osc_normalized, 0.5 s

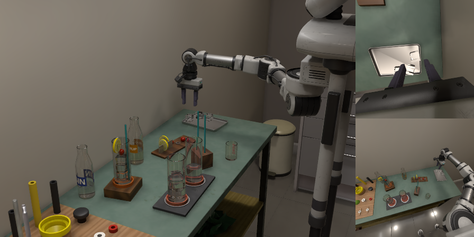R 816 -237 950, 0 2 -100, 100 2 0, 48. Base. Camera -78 1536 1701, 44 -81 -39, -88 -47 -1

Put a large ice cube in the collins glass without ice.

[0.000, 0.000, -0.083, 0.000, 0.000, 0.000, 0.13, 0.000, 0.000, 0.000]
